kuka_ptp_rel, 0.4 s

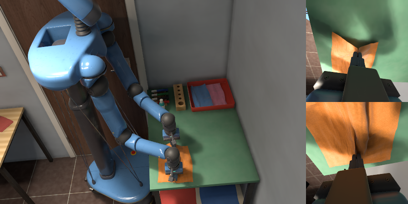R joints 33 7 95 0 -102 -121, 413 -434 794, 0 0 -100, 100 -4 0, 3. L joints -55 37 60 -3 -94 142, 424 -250 855, 7 -1 -100, 100 -3 7, 2. Torso joints 677. Base. Camera 418 -1282 2217, -5 72 -69, 99 -3 -11

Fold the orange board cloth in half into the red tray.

R: PTP_REL {A1 0.74, A2 -0.22, A3 3.49, A4 1.22, A5 -1.91, A6 -0.43}
R: GRIP(2.2)
L: PTP_REL {A1 0.06, A2 -0.31, A3 1.27, A4 -0.01, A5 -0.90, A6 -0.11}
L: GRIP(1.4)
